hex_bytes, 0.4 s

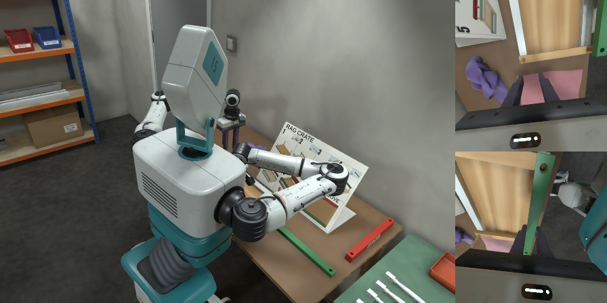R 2 829 972, -26 90 35, -80 0 -61, 24. L 45 811 1234, 0 100 0, -80 0 -60, 42. Base. Camera 941, 2 56 83, 100 -4 0

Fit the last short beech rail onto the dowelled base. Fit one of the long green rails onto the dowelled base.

8367FC85B7E880C809E7E800800800800800800ABF800800800
